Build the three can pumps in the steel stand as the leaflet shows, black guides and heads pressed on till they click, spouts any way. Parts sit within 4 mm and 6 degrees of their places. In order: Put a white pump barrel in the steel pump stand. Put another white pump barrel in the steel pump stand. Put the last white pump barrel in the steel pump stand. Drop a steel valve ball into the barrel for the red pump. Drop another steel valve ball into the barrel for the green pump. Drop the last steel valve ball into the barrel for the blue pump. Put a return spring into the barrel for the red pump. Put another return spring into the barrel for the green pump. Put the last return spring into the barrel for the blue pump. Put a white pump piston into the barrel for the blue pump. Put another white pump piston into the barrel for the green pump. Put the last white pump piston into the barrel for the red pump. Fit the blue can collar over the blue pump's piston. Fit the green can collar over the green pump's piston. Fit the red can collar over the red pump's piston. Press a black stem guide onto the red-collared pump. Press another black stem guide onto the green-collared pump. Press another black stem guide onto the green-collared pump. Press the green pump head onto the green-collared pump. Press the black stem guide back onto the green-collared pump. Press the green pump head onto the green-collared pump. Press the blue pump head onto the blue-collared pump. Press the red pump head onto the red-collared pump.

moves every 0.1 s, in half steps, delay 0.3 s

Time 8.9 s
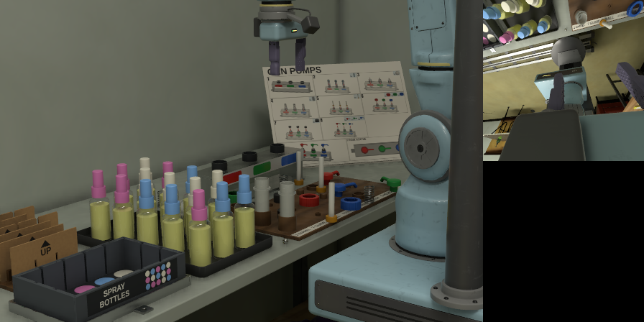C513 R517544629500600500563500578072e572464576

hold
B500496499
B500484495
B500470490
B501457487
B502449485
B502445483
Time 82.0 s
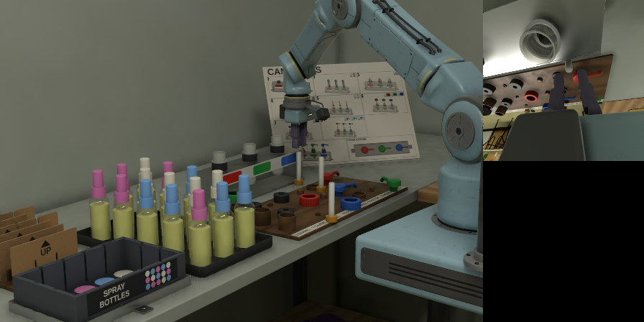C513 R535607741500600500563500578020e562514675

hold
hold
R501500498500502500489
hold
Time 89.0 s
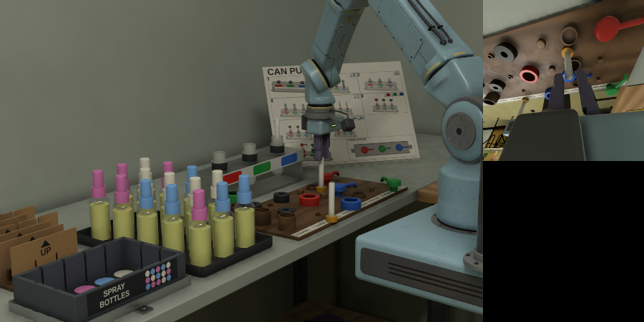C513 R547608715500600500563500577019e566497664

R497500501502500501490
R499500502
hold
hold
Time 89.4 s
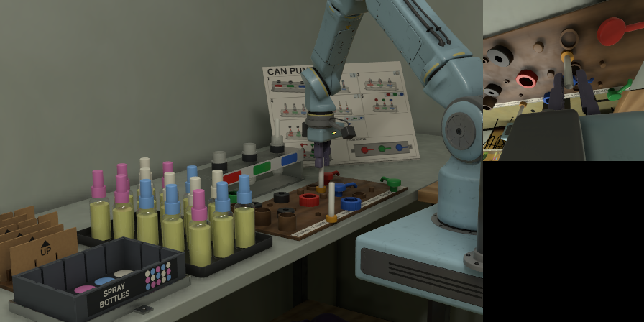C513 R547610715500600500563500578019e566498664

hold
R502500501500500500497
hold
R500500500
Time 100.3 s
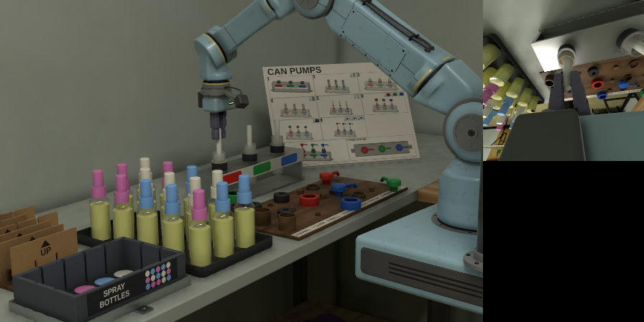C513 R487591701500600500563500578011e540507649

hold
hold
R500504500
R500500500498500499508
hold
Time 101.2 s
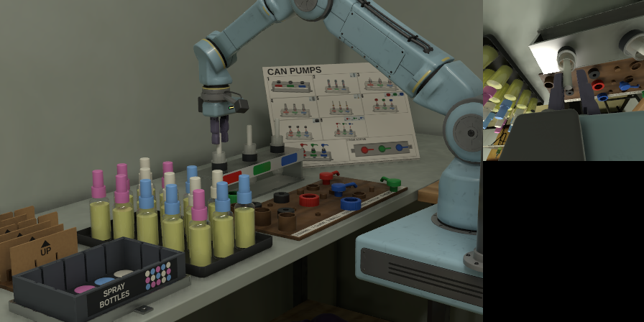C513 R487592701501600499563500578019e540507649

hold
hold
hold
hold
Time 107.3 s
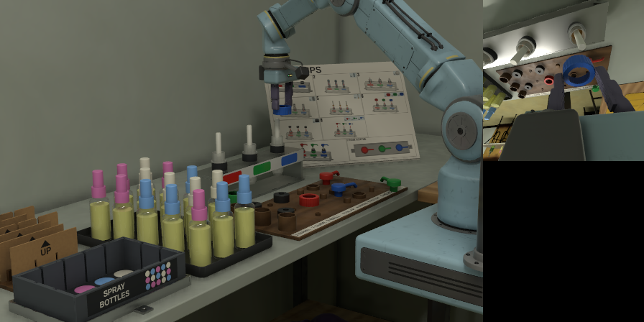C513 R520581741500600500563500578044e558512671

R503540499
R503514499
hold
hold
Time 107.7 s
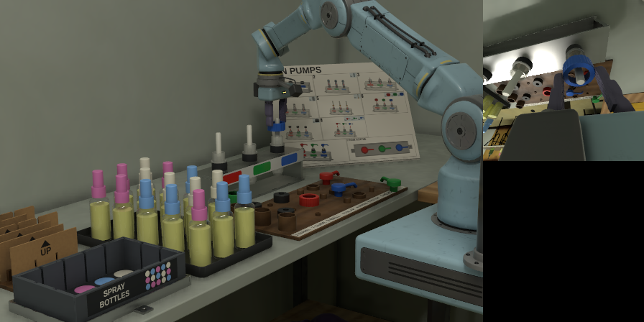C513 R519593743500600500563500578044e557518674

R500514500
R503530499
R501532498498500499500
R500524500
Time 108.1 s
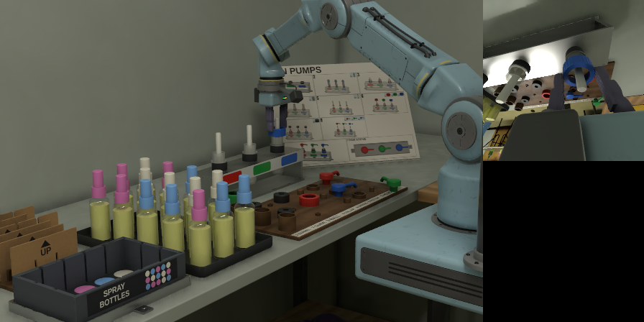C513 R520594743500600500563500578044e557518675

R500522500
R500522500
R500512500
hold
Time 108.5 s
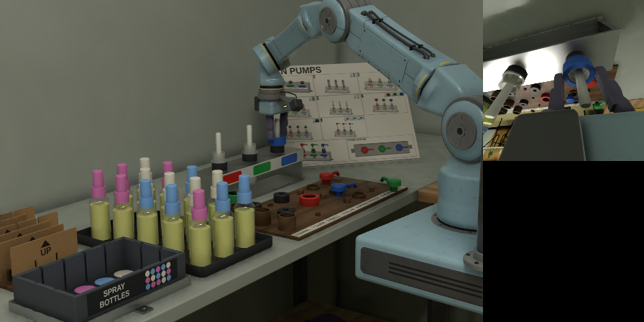C513 R520600743500600499563500578044e556521676

hold
R500500500500500500510
R500500500500500500509
hold
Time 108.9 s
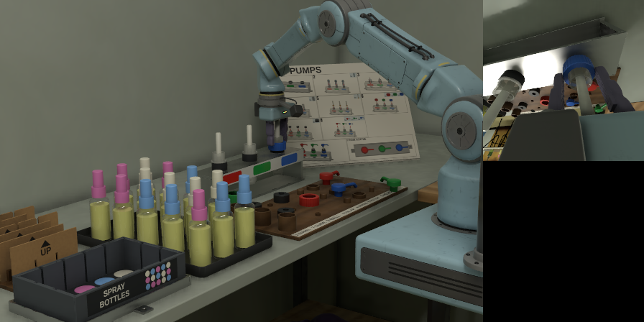C513 R520602743500600499563500578044e556522676

hold
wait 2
R510488485503500504500
R517478466505500507500
R518480444510500512500e518418453
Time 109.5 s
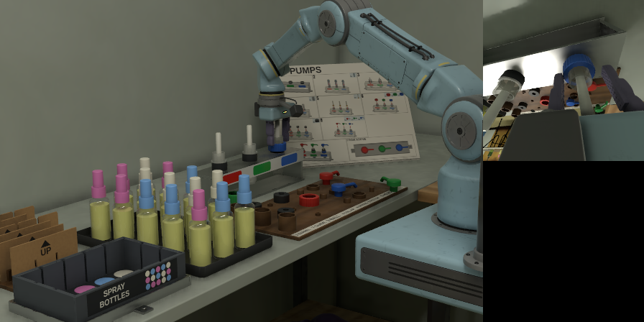C513 R520602743500600499563500578053e556522676

R513496433511500514497
R499508420512500517500
R484518410515500519500
R470530407517500520500
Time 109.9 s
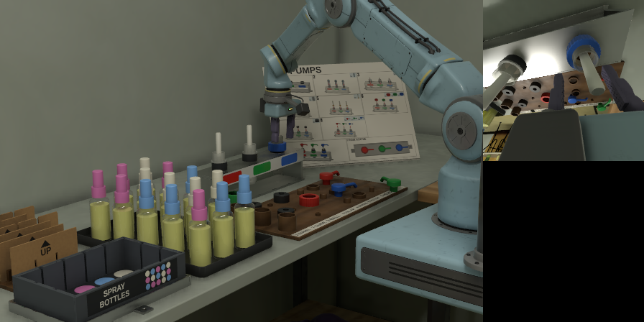C513 R523599732492600506563500578052e560506667

R459536411518500522500
R451540418517500524500
R444542423517500524500
R438542432520500523500
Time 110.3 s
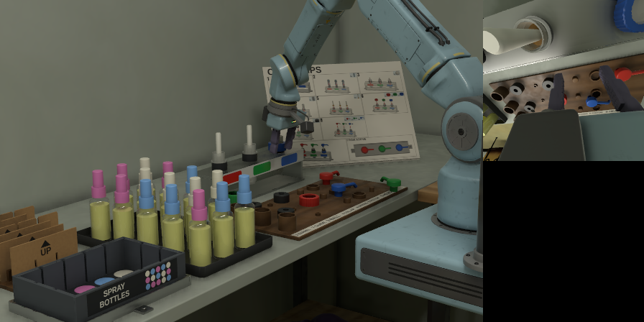C513 R518604714479596517563500578050e561496658

R433540441518500522500
R438534463516500521500
R445528484514500518500
R463518493508500511500
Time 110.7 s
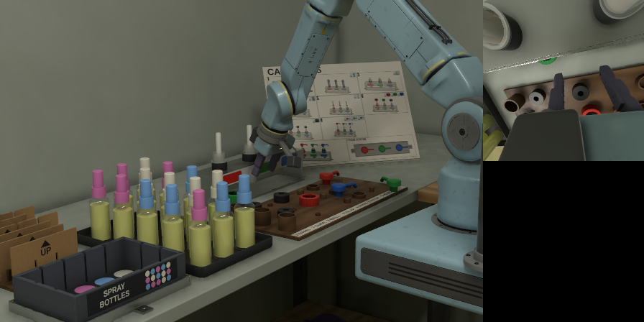C513 R505613698463588530563500578050e556499658

hold
hold
hold
R496516503496496494500
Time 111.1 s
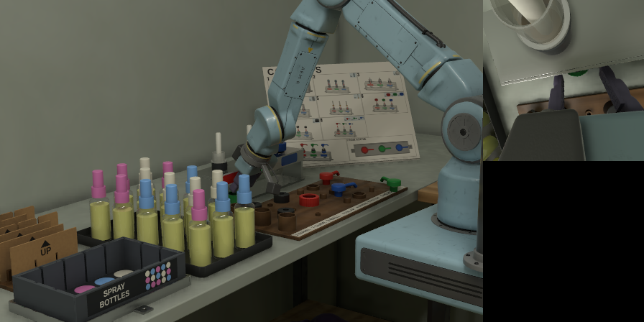C513 R495618694454581537563500577050e552504659

R490530506494496490500
R487530509495498493500
R488520510
hold
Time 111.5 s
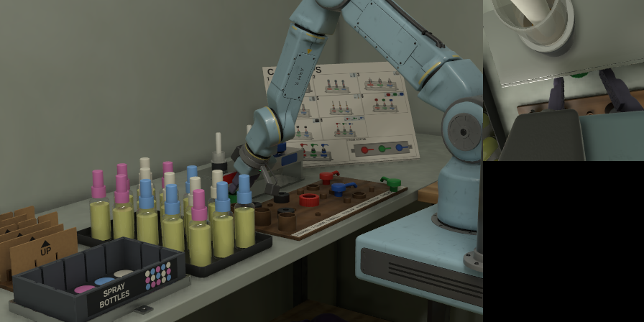C513 R494620695456583535562500578050e550506660

R499502502
R500500500500500500489
hold
R501500503
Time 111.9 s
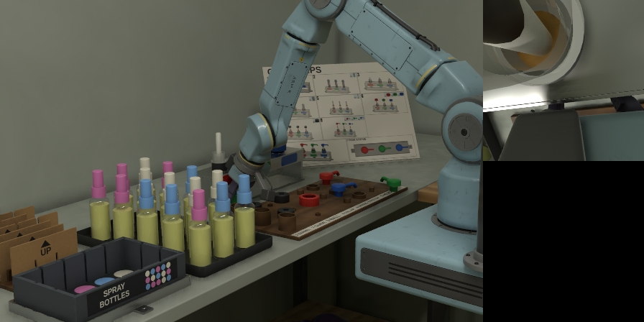C513 R492624697458584533562500579050e548509661

hold
hold
R500500500500500500494
hold
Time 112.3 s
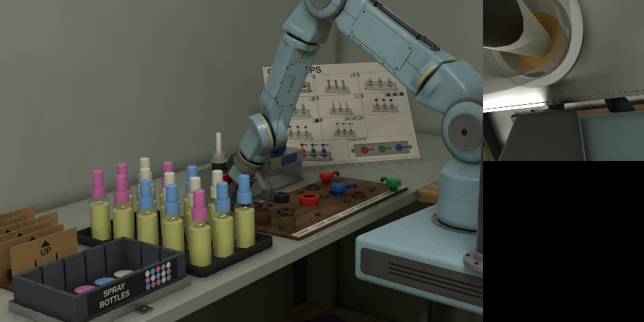C513 R492624697458584533562500579044e548509661

hold
R525486481
R551470465
R564450469
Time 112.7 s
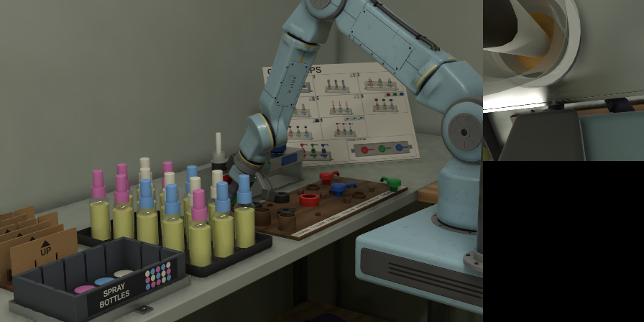C513 R492624697458584533562500579044e548509661

R562440488500498500500
R547420510500496500500
R524406528498494499500
R507402544498492499500
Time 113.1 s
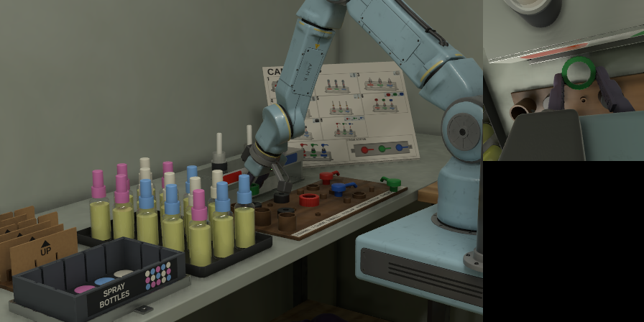C513 R505614691457584533561500579044e558498658

R497408552500492500500
R488412561500492500500
R483420565500492500500
R481438571500492500500
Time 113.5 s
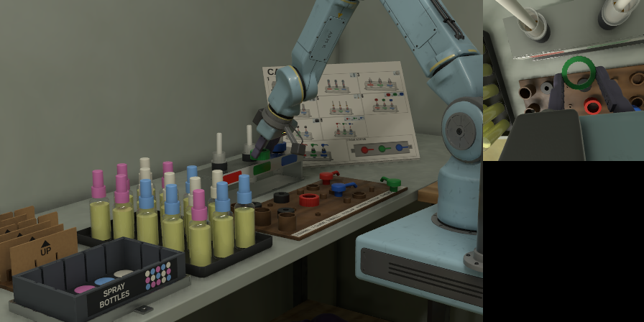C513 R508594700456584531557500582044e571487653

R480462568500492500500
R482504556500492500500
R487540540502494501500
R497566521501496503500
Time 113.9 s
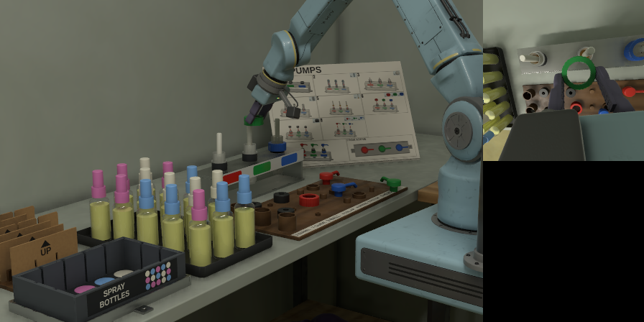C513 R504580714455585528552500585044e575487656

R503572504499496502500
R504546497500498500500
R499516497
R501500498
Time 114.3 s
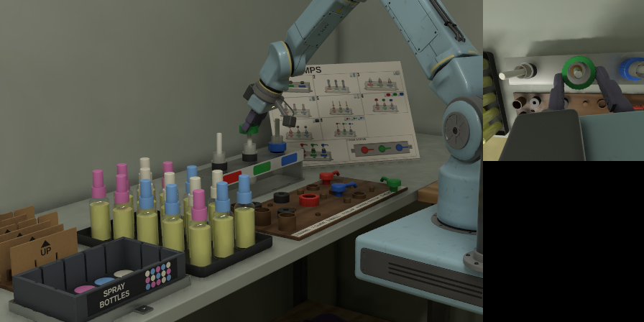C513 R503592720453584526548500587044e574496666

hold
R500504500
R500516500501500503500
R500532500503500504500
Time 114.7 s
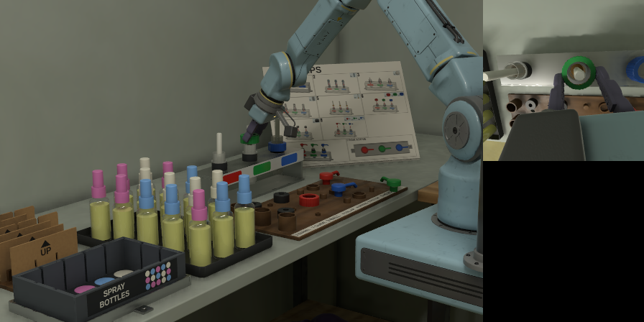C513 R503594720453584526548500588044e574496667

R500534500
R498528499
R500522500
R500522500
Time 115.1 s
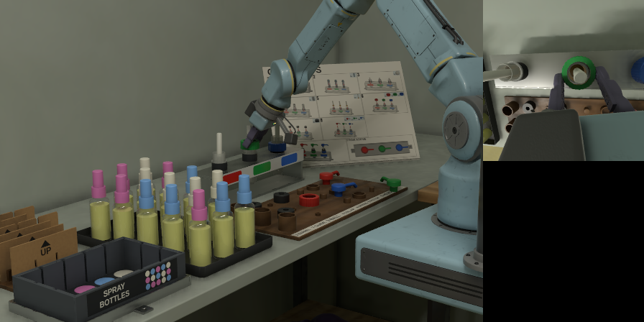C513 R503600719452583527548500588044e574500670

R500514500
hold
hold
R500502500500500500510
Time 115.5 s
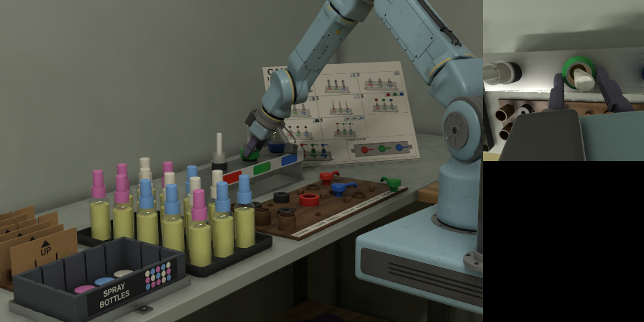C513 R503604719451583527548500588044e573502672

R500502500500500500509
hold
hold
R500498500
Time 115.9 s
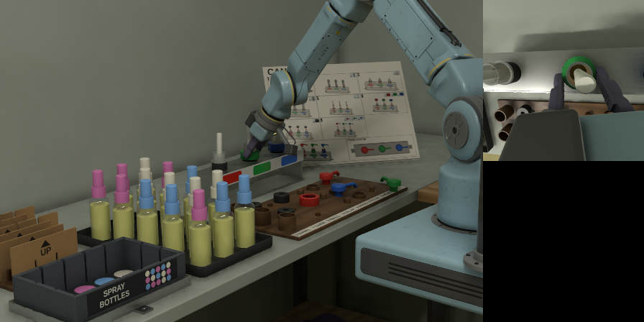C513 R503604719452583527548500588050e573502672

hold
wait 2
R514496485496500494500
R529492468490500484500
R551500447487500476500
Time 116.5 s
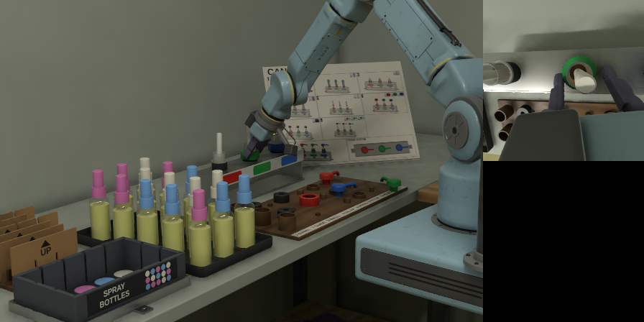C513 R503604719452583527548500588053e573502672

R565514432485500471500
R575524423485500468500
R577528420483500467500e468476451
R577534420481500466500
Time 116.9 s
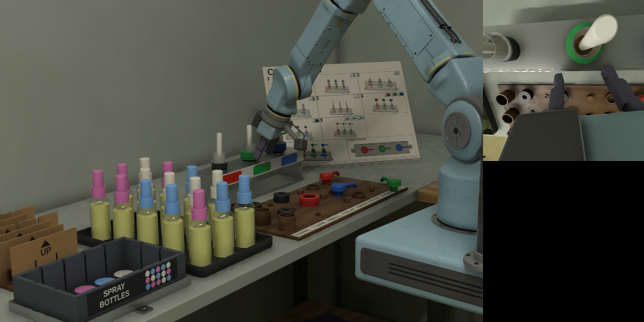C513 R513604709466592519548500588053e570495663

R571538423483500467500
R559540438485500471500
R545536453487500476500
R525522477492500485500
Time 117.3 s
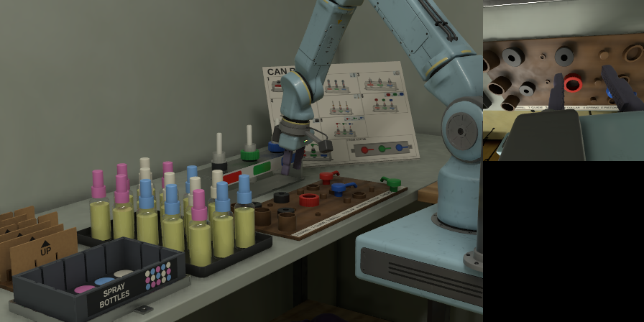C513 R529611691489599506548500587053e563491655

R508508493
hold
hold
R500518500
